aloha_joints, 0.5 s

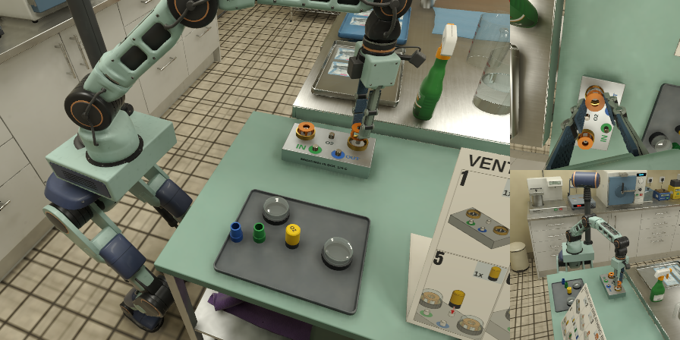R joints -22 44 1 52 -1 83 -10, 614 237 965, 1 0 -100, 53 -85 1, 39. Torso joints 241. Base. Camera 691 -461 1452, -34 64 -69, 90 44 -3
[-0.380, 0.776, 0.015, 0.903, -0.015, 1.456, -0.167, 0.28, 0.241, 0.000, 0.000, 0.000]

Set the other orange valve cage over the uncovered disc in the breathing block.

[-0.379, 0.781, 0.016, 0.921, -0.015, 1.433, -0.167, 0.26, 0.241, 0.000, 0.000, 0.000]
